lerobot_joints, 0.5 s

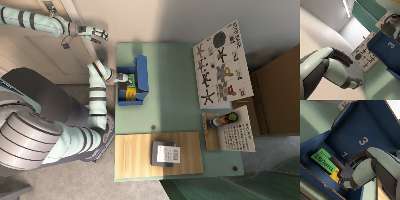R joints 5 12 -32 103 18 -123 127, 363 -201 104, -1 0 -100, 56 -83 -1, 37, tips 12 13 104, 18 62 105, 3 62 106. L joints 39 37 -66 92 75 3 -25, 459 -18 219, 34 -58 -74, -39 63 -67, 43, tips 12 -11 104, 18 -67 106, 4 -67 105. Torso joints 422. Base. Camera 130 -450 930, 26 9 -96, 53 -85 7
{"right_j1.pos": 4.5, "right_j2.pos": 12.0, "right_j3.pos": -31.6, "right_j4.pos": 103.2, "right_j5.pos": 17.8, "right_j6.pos": -122.6, "right_j7.pos": 126.7, "right_grip.pos": 46, "right_thumb_x.pos": 12.0, "right_thumb_y.pos": 12.8, "right_thumb_z.pos": 104.2, "right_index_x.pos": 17.8, "right_index_y.pos": 62.1, "right_index_z.pos": 105.1, "right_middle_x.pos": 3.1, "right_middle_y.pos": 62.5, "right_middle_z.pos": 105.6, "left_j1.pos": 38.6, "left_j2.pos": 36.8, "left_j3.pos": -66.3, "left_j4.pos": 91.8, "left_j5.pos": 75.0, "left_j6.pos": 3.0, "left_j7.pos": -25.2, "left_grip.pos": 53, "left_thumb_x.pos": 12.2, "left_thumb_y.pos": -11.5, "left_thumb_z.pos": 104.5, "left_index_x.pos": 17.6, "left_index_y.pos": -66.8, "left_index_z.pos": 105.5, "left_middle_x.pos": 3.8, "left_middle_y.pos": -67.1, "left_middle_z.pos": 105.2, "t1.pos": 422.3, "forward.pos": 0.0, "left.pos": 0.0, "turn_left.pos": 0.0}

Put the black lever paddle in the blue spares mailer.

{"right_j1.pos": 13.5, "right_j2.pos": 13.4, "right_j3.pos": -34.5, "right_j4.pos": 85.8, "right_j5.pos": 17.1, "right_j6.pos": -109.7, "right_j7.pos": 127.5, "right_grip.pos": 28, "right_thumb_x.pos": 12.7, "right_thumb_y.pos": 29.8, "right_thumb_z.pos": 101.2, "right_index_x.pos": 17.2, "right_index_y.pos": 52.3, "right_index_z.pos": 103.2, "right_middle_x.pos": 3.3, "right_middle_y.pos": 55.8, "right_middle_z.pos": 104.0, "left_j1.pos": 38.4, "left_j2.pos": 36.9, "left_j3.pos": -66.1, "left_j4.pos": 92.0, "left_j5.pos": 75.0, "left_j6.pos": 2.9, "left_j7.pos": -25.3, "left_grip.pos": 53, "left_thumb_x.pos": 12.3, "left_thumb_y.pos": -11.3, "left_thumb_z.pos": 105.1, "left_index_x.pos": 17.7, "left_index_y.pos": -66.8, "left_index_z.pos": 105.5, "left_middle_x.pos": 3.8, "left_middle_y.pos": -67.0, "left_middle_z.pos": 105.1, "t1.pos": 422.3, "forward.pos": 0.0, "left.pos": 0.0, "turn_left.pos": 0.0}
